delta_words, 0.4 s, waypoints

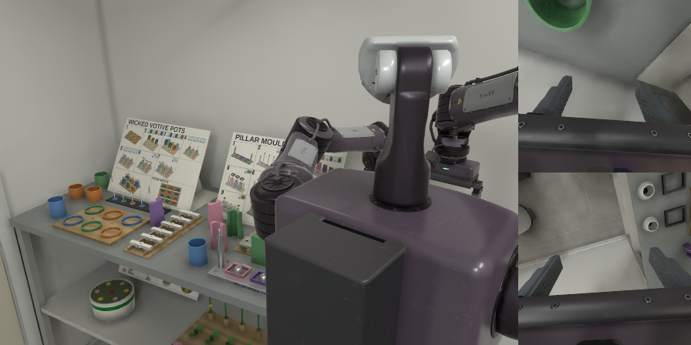R 399 470 936, 0 100 0, -74 0 67, 110. L 335 644 1320, 7 92 38, -98 0 18, 80. Base. Camera 729, -1 37 93, 100 3 0

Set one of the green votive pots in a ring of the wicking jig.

R right 0 L right 7 up 11 near 18 tipnear 2 cw 8
